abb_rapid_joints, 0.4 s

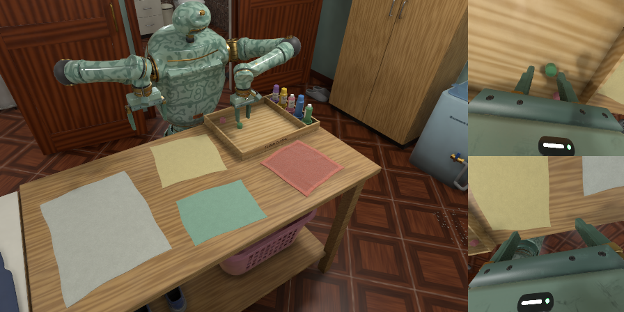R joints 157 68 -119 119 -106 120 -172, 436 -325 181, -1 0 -100, 0 -100 0, 110. L joints 124 30 -103 120 129 -96 117, 445 94 62, 1 1 -100, 1 -100 -1, 46. Torso joints 167. Base. Camera 1393 -556 795, -65 41 -64, 53 85 0
T_ROB_R: MoveAbsJ [157.2,67.6,-119.1,119.4,-106.5,120.0,-172.4], vmax, fine, tool0;
T_ROB_R: g_MoveTo 110.0;
T_ROB_L: MoveAbsJ [123.9,30.3,-102.5,120.1,128.8,-95.8,116.7], vmax, fine, tool0;
T_ROB_L: g_MoveTo 45.9;
Set_torso [166.8];
Set_base [0.0,0.0,0.0];

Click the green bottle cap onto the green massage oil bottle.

T_ROB_L: MoveAbsJ [122.6,28.0,-102.9,120.1,126.7,-94.2,118.5], vmax, fine, tool0;
Set_base [0.2,-0.2,0.0];
